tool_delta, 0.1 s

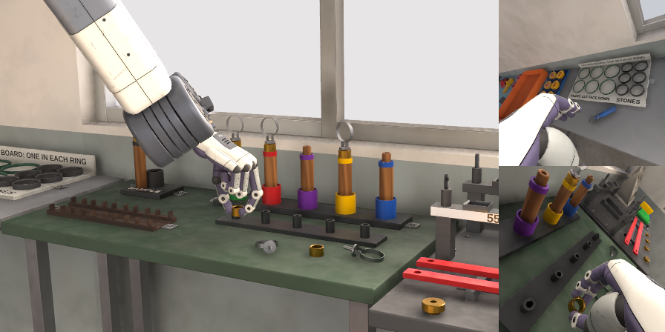R -34 371 1344, 0 100 0, 94 0 -33, 14, tips 15 32 124, 25 62 126, 5 60 125, -10 40 60, -21 40 55. L -619 72 1462, 0 100 0, 23 0 -97, 96, tips 15 12 123, 21 -106 124, 4 -106 125, -13 -107 122, -28 -104 102. Base. Camera 1220, -1 22 98, 100 3 0

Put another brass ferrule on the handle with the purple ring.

R520511453500500487486t501519494i497489496m500491496r500500498l500500499 L500500500 B500500500
